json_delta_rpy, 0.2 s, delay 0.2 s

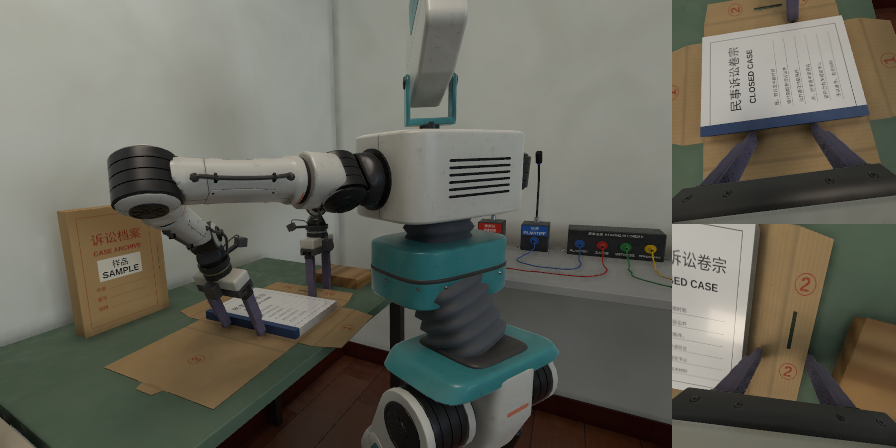R 448 86 21, -5 2 -100, 56 -83 -4, 80. L 333 360 17, 20 -32 -93, -84 -54 0, 100. Base. Camera -534 579 407, 86 -49 -17, -50 -87 -3

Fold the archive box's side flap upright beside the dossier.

{"right": {"position": {"x": -1.5, "y": 2.4, "z": -2.7}, "rotation": {"roll": -0.1, "pitch": 0.2, "yaw": 0.6}}}
